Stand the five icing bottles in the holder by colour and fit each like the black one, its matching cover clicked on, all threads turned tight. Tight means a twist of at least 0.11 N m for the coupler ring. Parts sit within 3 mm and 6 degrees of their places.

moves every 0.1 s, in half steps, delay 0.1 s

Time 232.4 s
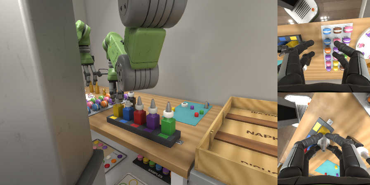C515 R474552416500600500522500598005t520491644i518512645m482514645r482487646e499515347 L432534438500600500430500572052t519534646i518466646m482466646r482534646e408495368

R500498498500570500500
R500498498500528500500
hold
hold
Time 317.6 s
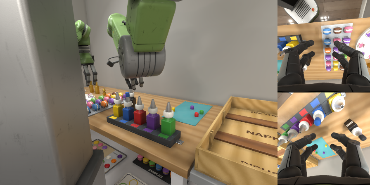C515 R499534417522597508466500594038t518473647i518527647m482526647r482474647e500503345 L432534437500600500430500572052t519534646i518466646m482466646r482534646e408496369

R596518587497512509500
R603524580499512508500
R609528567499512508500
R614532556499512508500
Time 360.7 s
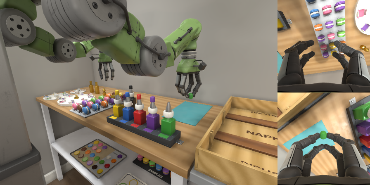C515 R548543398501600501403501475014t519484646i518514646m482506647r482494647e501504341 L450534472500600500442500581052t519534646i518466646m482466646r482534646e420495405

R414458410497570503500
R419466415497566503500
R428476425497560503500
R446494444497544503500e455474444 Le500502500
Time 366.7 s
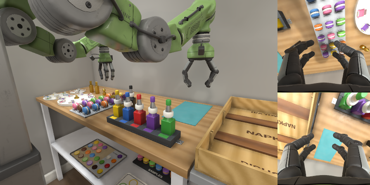C515 R559532390500600500406500533051t518467646i518533647m482533646r482467647e505495341 L450534472500600500442500581052t519534646i518466646m482466646r482534646e420495405

hold
hold
hold
hold
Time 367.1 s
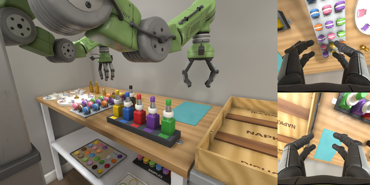C515 R559532390500600500406500533051t518467646i518533647m482533646r482467647e505495341 L450534472500600500442500581052t519534646i518466646m482466646r482534646e420495405

done
